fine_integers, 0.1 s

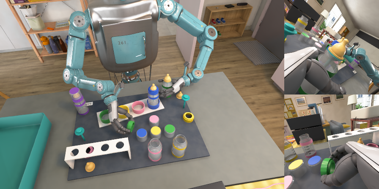R 596 -110 51, 46 63 -63, 83 -56 5, 46, tips 15 16 124, 21 77 125, 4 77 125. L 406 101 69, -44 -89 -15, -90 44 0, 77, tips 16 0 124, 21 -93 125, 4 -93 125. Base. Camera 1061 -136 734, -68 14 -72, 25 97 -5
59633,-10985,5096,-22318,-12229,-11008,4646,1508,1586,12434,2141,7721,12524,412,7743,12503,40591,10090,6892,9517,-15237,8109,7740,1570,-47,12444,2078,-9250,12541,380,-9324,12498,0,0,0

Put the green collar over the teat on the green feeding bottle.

59383,-10536,8772,-22157,-13893,-11486,3146,1588,2594,12342,2041,7021,12424,412,7243,12403,40592,10098,6907,9512,-15245,8118,7773,1621,-38,12443,2094,-9301,12539,376,-9309,12499,2,-1,0
